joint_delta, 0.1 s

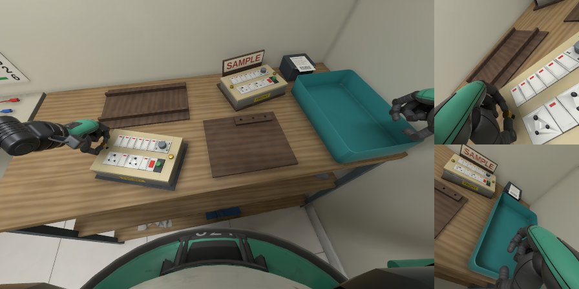R joints 76 119 -79 127 88 -46 11, 357 -456 205, -2 1 -100, 100 0 -2, 14, tips 17 26 107, 17 68 108, 6 43 74, -10 40 66, -22 39 60. L joints 63 94 -87 121 54 -31 35, 419 353 66, 1 -1 -100, -98 19 -1, 3, tips 18 -33 106, 19 -59 108, 6 -44 67, -10 -41 60, -21 -40 54. Torso joints 333. Base. Head -2 53. Camera 110 -3 528, 55 -2 -84, -3 -100 0

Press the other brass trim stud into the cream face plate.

R500500500500500500500501t500500500i500501500m500500500r500500499l501500499 L494492496493484506513497t500499499i501504498m500500500r500501501l501501501 E500500
